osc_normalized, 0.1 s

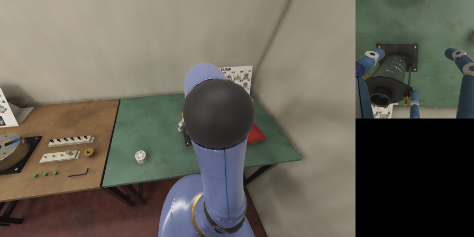R 429 8 1089, 0 0 -100, 51 86 0, 120, tips 0 -68 147, 59 34 147, -59 34 147. Base. Head -9 49. Camera 18 140 1617, 65 -10 -75, -15 -99 0

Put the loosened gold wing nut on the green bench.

[0.004, 0.000, 0.040, 0.000, 0.000, 0.000, -0.41, 0.000, 0.008, 0.000, -0.015, -0.010, 0.000, 0.017, -0.010, 0.000, 0.000, 0.000, 0.000, 0.000, 0.000]
